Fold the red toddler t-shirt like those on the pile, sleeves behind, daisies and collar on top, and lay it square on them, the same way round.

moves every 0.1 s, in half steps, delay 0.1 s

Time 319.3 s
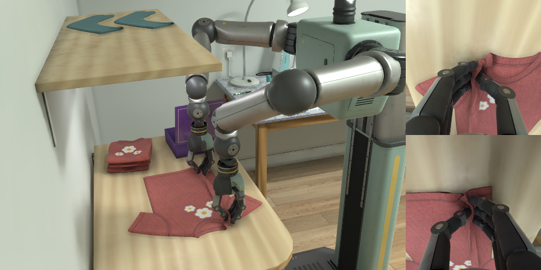C525 R489688574500600500596500526002t500488646i523501647m500508648r477503647e499573634 L508686501500600500404500473002t500512646i523498648m500492648r477494647e541574449

Rt500525486i500491494m500485493r500491494 Lt500489496i500506497m500507497r500504498
Rt500524487i500494496r500492496 Lt500481492i500510495m500511496r500507496
L503506499t500475487i500513493m500514494r500509494
Ri500499500r500495498 Li500511494
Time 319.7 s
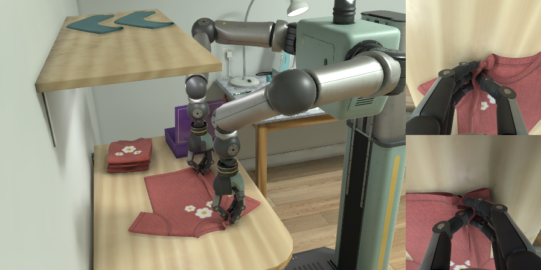C525 R489688574500600500597500526001t500492645i523493642m500510648r477498644e499573634 L508686501500600500404500474001t500511645i523501646m500492647r477497646e541575449

Lt500478488
hold
Li500502499
hold
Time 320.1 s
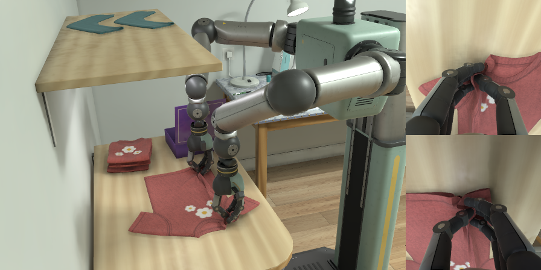C525 R489688574500600500596500526001t500492645i523493642m500511648r477498644e499573634 L508687501500600500404500474001t500509645i523509642m500491647r477499645e541575449

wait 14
R504496501 L505498498
R504490500 L505492498
R503482499t500521488 L504484495
R503476499 L504476495
R503472497 L504472495
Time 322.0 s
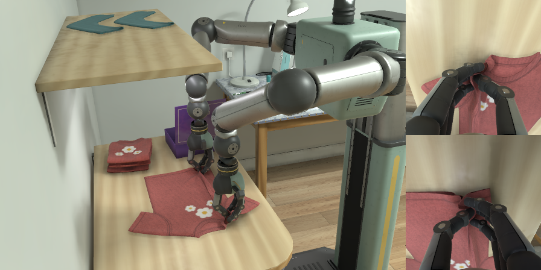C525 R489686573500600500597500526000t500493645i523493642m500511648r477498644e499572634 L508685501500600500404500474000t500508644i523509642m500490648r477499645e541574448

R503470497 L505472493
R504468495 L503468493e506476496
R503466493 L502464490
R504460489 L503460486
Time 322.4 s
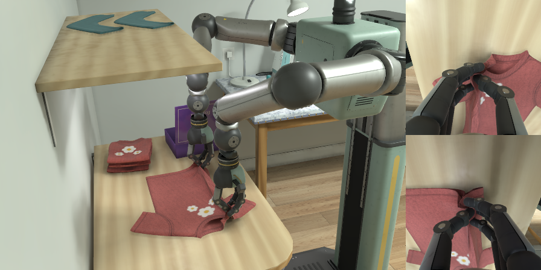C525 R489680573500600500597500526000t500493645i523493642m500511648r477498644e500569635 L508679499500600500404500474000t500508644i523510642m500490648r477499645e543569447

R505458487 L506458485
R503454486 L504454484
R503454486 L504454484
R505458487 L504458484
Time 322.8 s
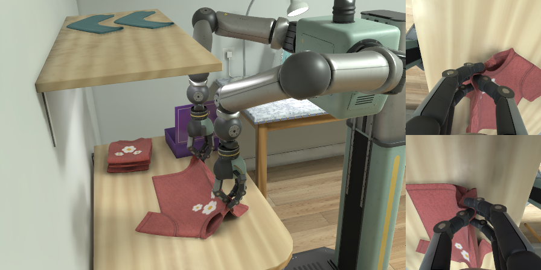C525 R490670570500600500596500526000t500493645i523493642m500511648r477498644e500563634 L509669496500600500404500474000t500508644i523510642m500490648r477499645e547563444

R505462487 L503462486
R504470491 L502470490
R502478494 L503478493
R501488498 L503488497
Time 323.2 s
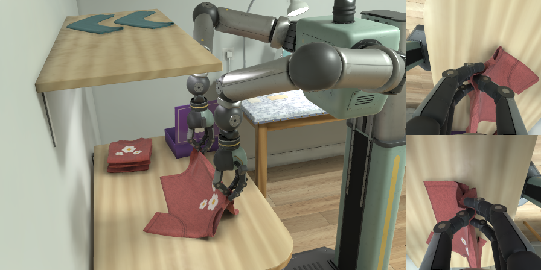C525 R490662567500600500596500526000t500493645i523493642m500511648r477498644e501559633 L509661493500600500404500474000t500508644i523510642m500490648r477499645e551559441

hold
hold
hold
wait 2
R508490501 L507488498
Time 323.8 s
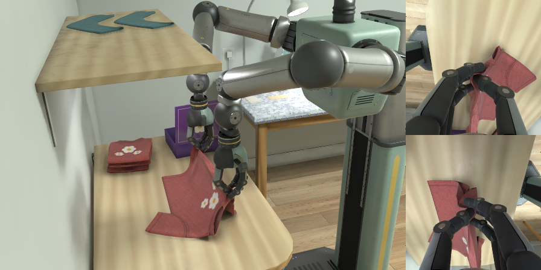C525 R490661566500600500596500526000t500493645i523493642m500511648r477498644e501558632 L509660493500600500404500474000t500508644i523510642m500490648r477499645e551558441

R515480500 L511478498
R520470499e508480501 L516470498e515480495
R522466500e509476504 L520466497
R524460499 L520460497
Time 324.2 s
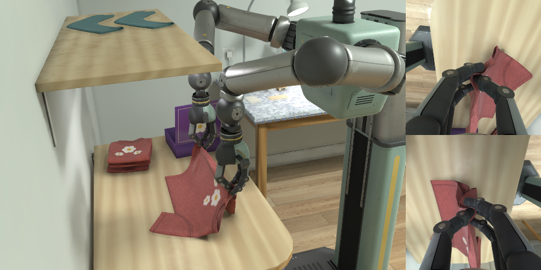C525 R492657566500600500596500526000t500493645i523493642m500511648r477498644e502556633 L511656493500600500404500474000t500508644i523510642m500490648r477499645e553556440

R525458497500502500500 L522456498500502500500
R525458497e513464499 L523456496
R526456499e519452497 L525456497e526466495
R528454500e518460498 L525454497e528456500
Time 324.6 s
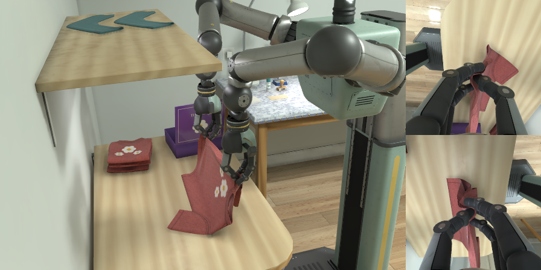C525 R497648565500600500597500525000t500493645i523493642m500511648r477498644e505549634 L516647492500600500403500475000t500508644i523510642m500490648r477499645e558551438

R530454499 L525454497e529462498
R528458500500502500500 L524458499
R525460501 L524458499
R523462501e517466500 L522460498500502500500e526472499
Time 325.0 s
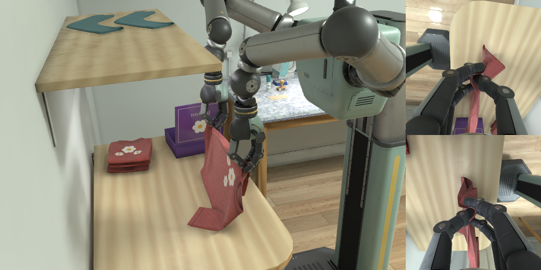C525 R503639565500600500597500525000t500493645i523493642m500511648r477498644e509542635 L521638491500600500403500475000t500508644i523510642m500490648r477499645e565543437

R525462501e524456499 L522462498e528462505
R527462502500502500500e523464501 L526462499e527468502
R529462503 L525460501
R528460500 L525458501
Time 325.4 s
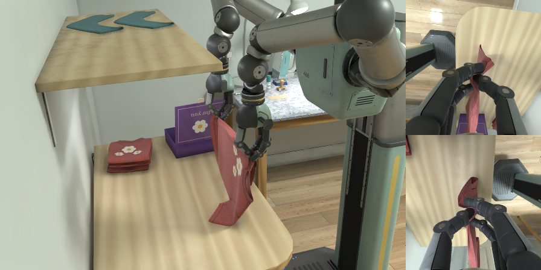C525 R508630565500600500597500524000t500493645i523493642m500511648r477498644e513534635 L526629491500600500403500476000t500508644i523510642m500490648r477499645e571536437

R527460502 L525458501e532474502
R529458503500502500500 L526460499500502500500e538464508
R531460503 L526460499e535472505
R529462503 L525460501
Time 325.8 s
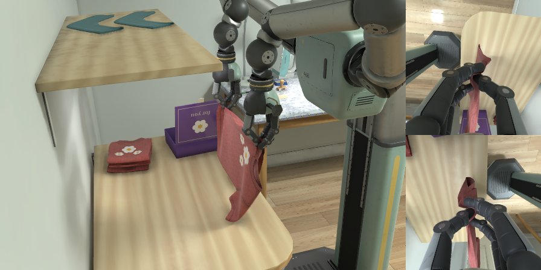C525 R514622565500600500597501524000t500493645i523493642m500511648r477498644e518529637 L531621491500600500403500476000t500508644i523510642m500490648r477499645e579530437

R525464501 L523464501
R523468501501502498500 L519468501
R523472502 L519470501501502498500
R520474504e520482504 L519472501
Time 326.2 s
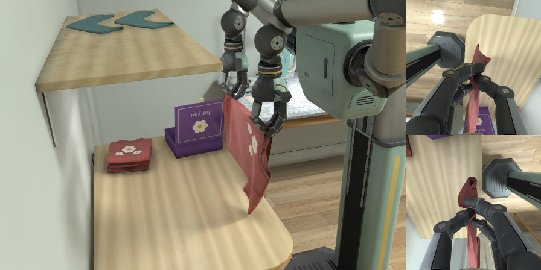C525 R520614565500600500597500523000t500493645i523493642m500511648r477498644e521526639 L536613491500600500403500477000t500508644i523510642m500490648r477499645e585527436

R518476503e525478503 L516476502
R514480501e521480502 L514480501
R510486502e517484500 L511486500
R506494502500502500500
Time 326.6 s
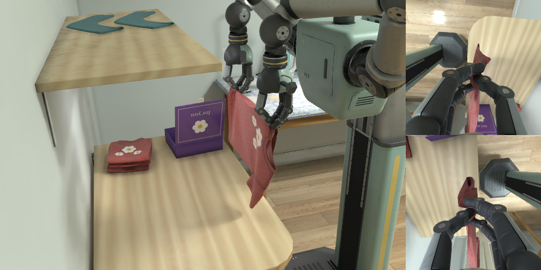C525 R523609565500600500597500523000t500493645i523493642m500511648r477498644e526521640 L539608491500600500403500478000t500508644i523510642m500490648r477499645e589526436

hold
hold
R501498503
hold
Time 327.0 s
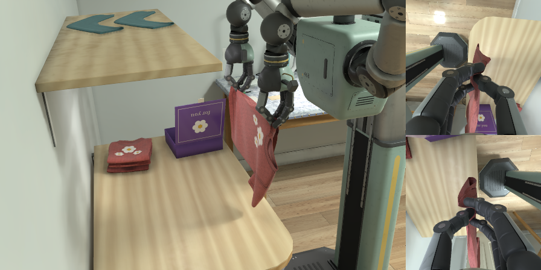C525 R524608565500600500598500522000t500493645i523493642m500511648r477498644e527520640 L540607491500600500403500478000t500508644i523510642m500490648r477499645e590526436

L504498501
hold
hold
hold
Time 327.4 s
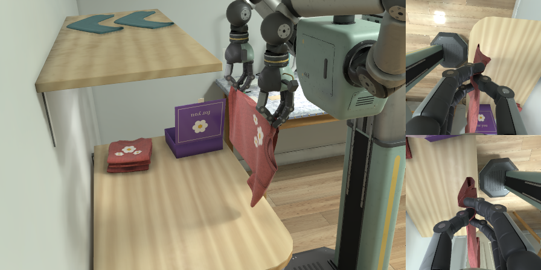C525 R524608565500600500598500522000t500493645i523493642m500511648r477498644e527520640 L540607491500600500402500478000t500508644i523510642m500490648r477499645e590526436

L502498501
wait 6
R509502504 L509502504
R517506505 L516506504
R521510506 L522508504
R523512507 L524510505
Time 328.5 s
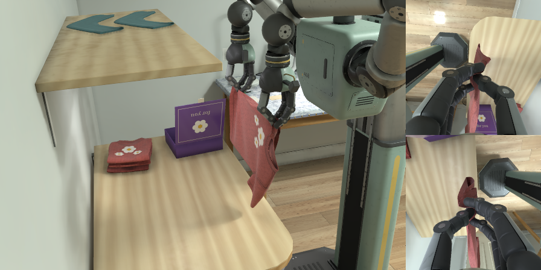C525 R525609566500600500598500522000t500493645i523493642m500511648r477498644e527521640 L541608491500600500402500478000t500508644i523510642m500490648r477499645e590526435

R521514506 L522514504
R516516504 L516516504
R506518502 L506518502
R497520501 L497520501e490500503
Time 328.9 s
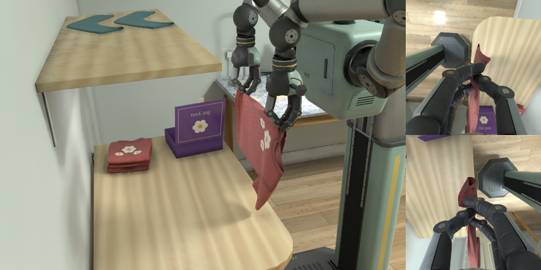C525 R529612567500600500598500522000t500493645i523493642m500511648r477498644e526522640 L545611492500600500403500478000t500508644i523510642m500490648r477499645e591528434

R491524501 L492524499
R486528499 L488526497
R482530497 L483530495
R479532498 L481532495
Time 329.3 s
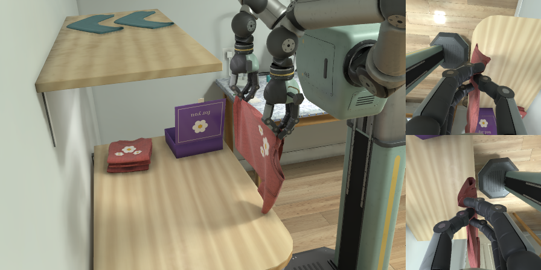C525 R527618566500600500598500522000t500493645i523493642m500511648r477498644e523524638 L543616492501600500403501478000t500508644i523510642m500490648r477499645e588529434

R477534498e484512485 L478534496
R475534497 L476534495
R474532496 L476534495
R475534497499500502500 L476534495
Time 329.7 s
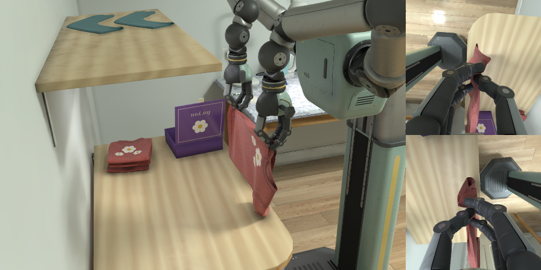C525 R522625565500600500598500522000t500493645i523493642m500511648r477498644e519527635 L538624491501600500403501478000t500508644i523510642m500490648r477499645e582532434

R474534496 L474534494499500502500
R472534495499500504500 L472534494499500504500
R470534495500500506500 L471534493498500506500
R468534494499500508500 L469534492497500507500e476512508
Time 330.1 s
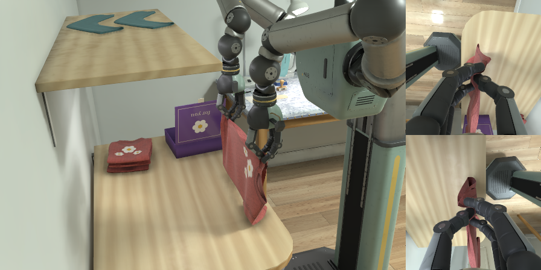C525 R516633564499600500598501522000t500493645i523493642m500511648r477498644e514532633 L532632489500600500402500478000t500508644i523510642m500490648r477499645e575536435

R466536493497500507500 L466536493499500508500e476512508
R464536494496500509500 L466536493498500510500
R462536494498500510500 L462536492498500510500
R460536493498500510500 L461538491498500510500
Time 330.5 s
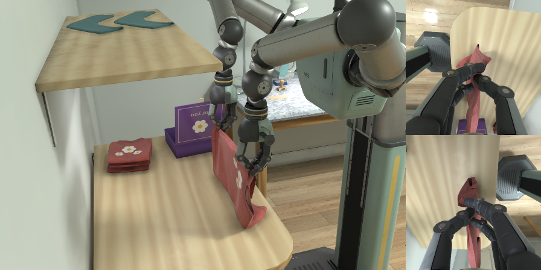C525 R508642562494600498597506522000t500493645i523493642m500511648r477498644e510536629 L524640487494600499403494478000t500508644i523510642m500490648r477499645e570539436

R458536492498500510500 L459538490498500510500
R458536492498500510500e488520482 L461536491498500510500e474532501
R460536493496500509500e488520482 L461534491496500509500e474542496
R460534493497500507500 L461534491497500507500
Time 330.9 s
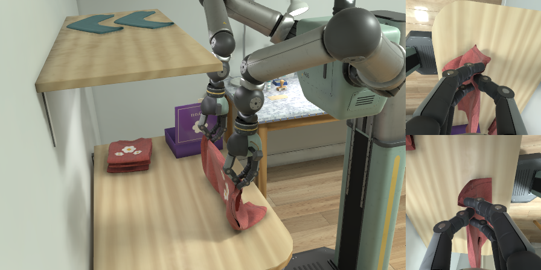C525 R498650559488599497597513522000t500493645i523493642m500511648r477498644e507541625 L514649485488599497403488478000t500508644i523510642m500490648r477499645e564545436

R460532493498500506500 L462534492500500506500
R460532493500500504500 L462532492
R462530492 L462530492
R462530494 L462530492
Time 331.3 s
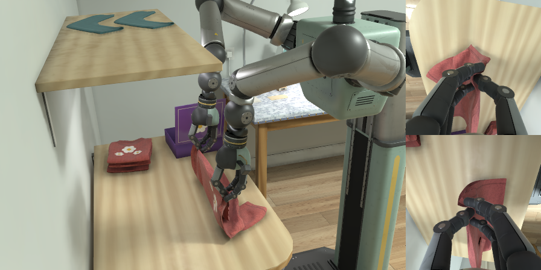C525 R489658557484599497596517522000t500493645i523493642m500511648r477498644e504546622 L505657483484599497404484478000t500508644i523510642m500490648r477499645e559552436

R462530494498500499500 L462532492
R462530494 L462532492500500500500
R462530494501500498500 L464530492499500497500
R460530493501500496500 L462530492500500496500
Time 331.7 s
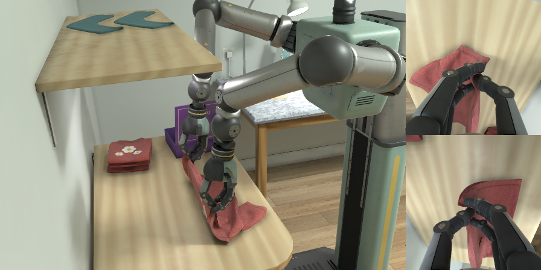C525 R481665556484599496596516522000t500493645i523493642m500511648r477498644e502552619 L497664481485599497404484478000t500508644i523510642m500490648r477499645e554557439

R461530491 L462530492501500496500
R462528492499500497500 L464528492501498496500e475540514
R464526492500500496500 L464526492501498496500
R464524492501500496500 L466526493501500496500
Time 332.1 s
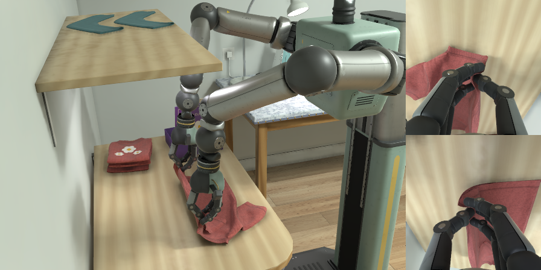C525 R472673553487599497597513522000t500493645i523493642m500511648r477498644e499558615 L488671479488599497403488478000t500508644i523510642m500490648r477499645e548563443

R466522493501500496500e492538477 L466522493501500496500
R466520493500500496500e492540482 L468522494501500496500
R468518494500500496500 L468518494499500497500
R468512494501500498500e496530477 L471514493499500497500
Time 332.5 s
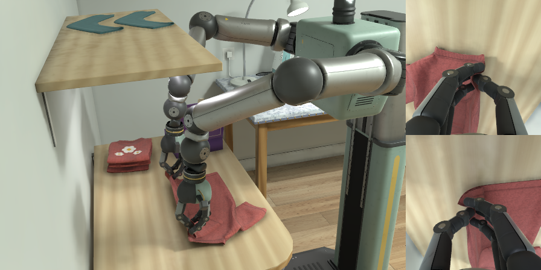C525 R465678552492600498597509522000t500493645i523493642m500511648r477498644e498565610 L480677478492600499403492478000t500508644i523510642m500490648r477499645e543568447

R472510495501500498500e496536477 L472510494501500496500
R472510495501500496500e498532478 L472510494501500496500
R472508494500500496500e500526466 L472510494500500496500
R471506493501500496500 L472508494e479536531
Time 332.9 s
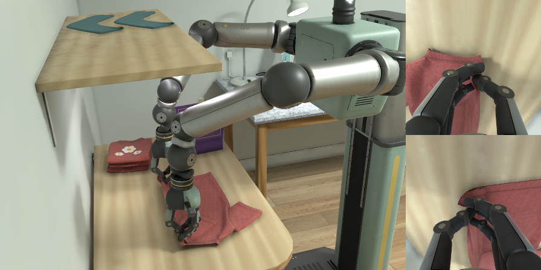C525 R458682550495600499597506523000t500493645i523493642m500512648r477498644e497572606 L474681476495600499403495478000t500508644i523510642m500490648r477499645e538572453

R472508495501500496500 L472508495501500498500
R474506494 L474508494501500496500
R476504495501502498500 L476504495501500496500
R479504498 L482504497
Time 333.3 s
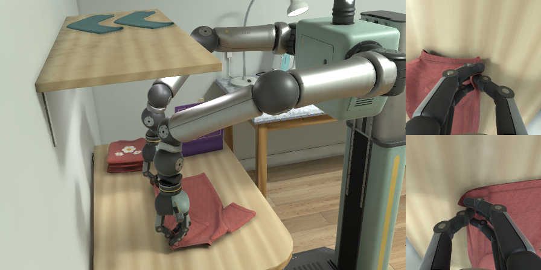C525 R451684549498600500597502523000t500494645i523493642m500512648r477498644e498575599 L467683474498600500402498478000t500508644i523510642m500489648r477499645e534577460

R484502498501500498500e503528469 L486502497499500497500
R490500498e508526475 L490500498
R498500499e502520484
Re502510490
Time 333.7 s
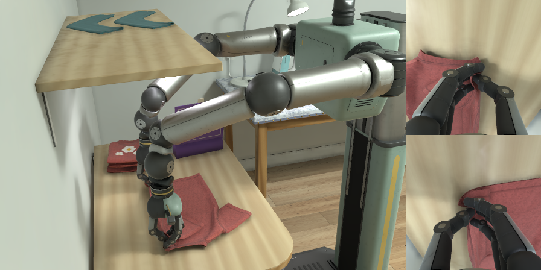C525 R447685548500600500597500522000t500494645i523493642m500512648r477498644e499580593 L463684474500600500402500478000t500507644i523510642m500489648r477499645e531580466

L504500500
hold
hold
hold
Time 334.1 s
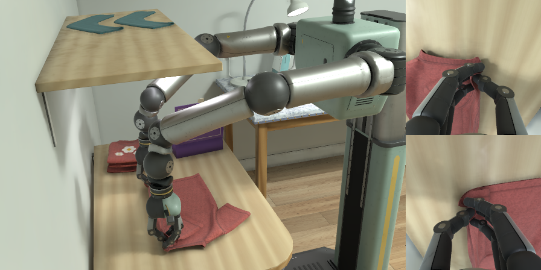C525 R447685548500600500597500522000t500494645i523493642m500512648r477498644e499580593 L463684473500600500402500478000t500507644i523510642m500489648r477499645e531580466

R503498503498500499500 L504498501
hold
R503498503500500500500 L506498502
hold
hold
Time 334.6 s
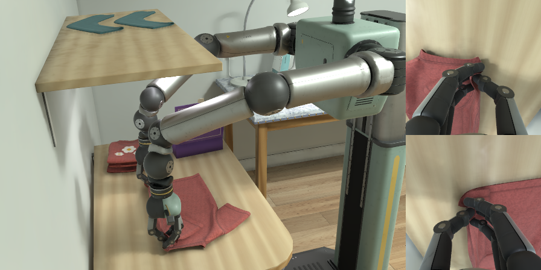C525 R447685548500600500597500522000t500494645i523493642m500512648r477498644e499580593 L463684474500600500402500478000t500507644i523510642m500489648r477499645e531580466

hold
R501498503t500517490i500503501m500484494r500498498 L503498499t500484491i500497501m500514494r500504498
R499498502t500501497i500515504m500497497r500511502 L500498500t500499497i500485504m500502498r500491501
R497498501t500483500i500524504m500511498r500521502 L498498499t500516501i500473505m500488499r500483502
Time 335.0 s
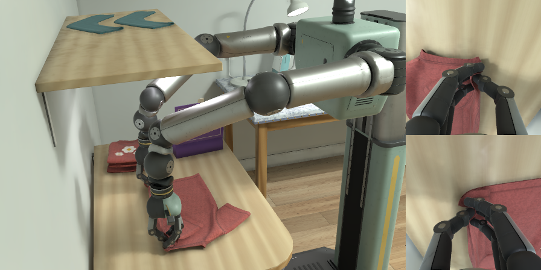C525 R447685548500600500597500522000t500494644i523494642m500512648r477499644e499580593 L463684474500600500402500478000t500507644i523509642m500489648r477499645e531580466

R497498501t500476501i500528504m500512498r500526502 L498498499t500522501i500470504m500484499r500479501
R498498499t500475501i500520502m500517499r500522501 L496498500t500525502i500473502m500483499r500482501e493522517
R496496499t500485501i500516501m500511500 L496498500t500514501i500476500m500486499r500485501
R496496499t500494500m500506500 L496498499i500480499m500490498r500491500
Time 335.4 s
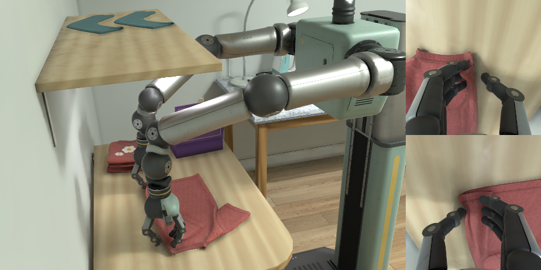C525 R445685547500600500597500522033t500473645i523521647m500525646r477524646e499581592 L461684473500600500402500478035t500527645i523479646m500474647r477478646e531582467

R496496499 L496496499t500501500i500485499
R497496501 L497496501i500496500
R499496502 L499496502i500505501m500503501
R499498502 Li500508501m500505501
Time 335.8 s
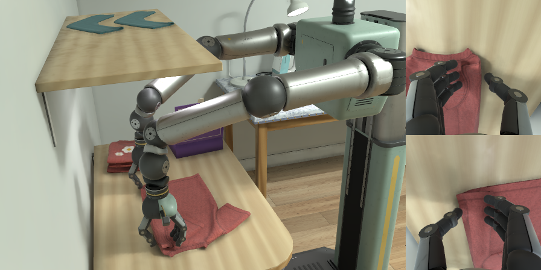C525 R444684547500600500597500522040t500470645i523528647m500528646r477528646e500582590 L460684473500600500402500478046t500530645i523463646m500466645r477472646e530583469

R502496501e501518486 L502496501i500507501
R504490501 L502490501
R505484504 L504484501
R507476503 L508476501
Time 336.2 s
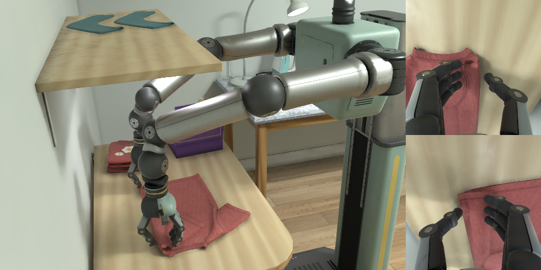C525 R443683547500600500597500522040t500470645i523528647m500528646r477528646e500583589 L460682473500600500402500478041t500530645i523471647m500471646r477472646e530582470

R509468504 L508468501
R509464504 L508462501
R509464504 L510462502
R511468504 L510466502
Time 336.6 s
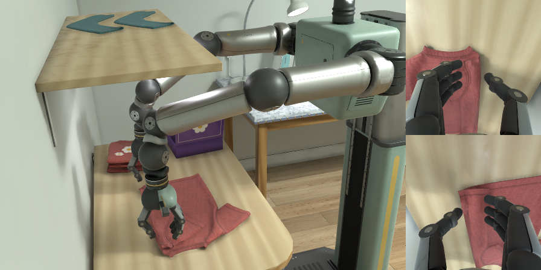C525 R444677547500600500597500522040t500470645i523528647m500528646r477528646e499578592 L461676473500600500402500478041t500530645i523471647m500471646r477472646e531578467

R513474505 L513474505
R517480507 L519480507
R523484507 L528484511
R532488512 L542486519
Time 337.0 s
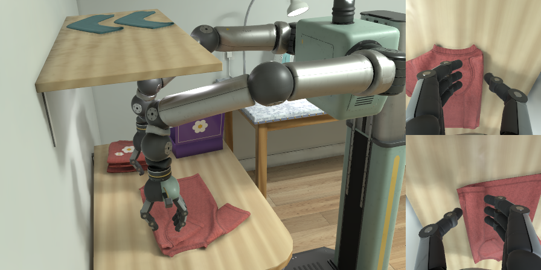C525 R447672548500600500597500522040t500470645i523528647m500528646r477528646e499573596 L463671474500600499402500478041t500530645i523471647m500471646r477472646e533573463

R540488513e497482529 L554486526
R547490516e499480536 L564488529e523480464
R551490518 L567488531e525482465
R550492520 L570488534e524488466
